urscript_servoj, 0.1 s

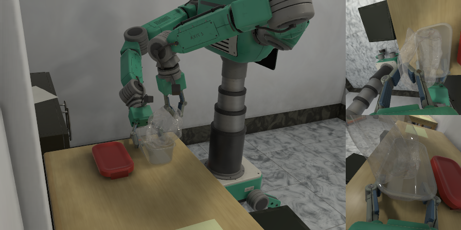R joints 72 -6 75 64 130 17 -57, 482 263 17, 1 87 -50, 100 -1 0, 78. L joints 121 48 46 114 -67 -73 -39, 411 313 128, -22 1 -98, 98 -1 -22, 2. Torso joints 260. Base. Camera 816 1172 543, -38 -83 -40, -92 40 3
servoj([1.2639, -0.0986, 1.3026, 1.1225, 2.2645, 0.2960, -0.9946]) # right
rq_move(85) # right
servoj([2.1205, 0.8365, 0.8093, 1.9902, -1.1753, -1.2695, -0.6778]) # left
rq_move(250) # left
set_torso([0.260])
set_base([0.000, 0.000, 0.0000])

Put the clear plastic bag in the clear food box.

servoj([1.2626, -0.0989, 1.3040, 1.1206, 2.2653, 0.2981, -0.9956]) # right
rq_move(104) # right
servoj([2.1077, 0.8302, 0.8066, 1.9795, -1.1858, -1.2543, -0.6809]) # left
rq_move(255) # left
set_base([0.000, 0.000, -0.0003])
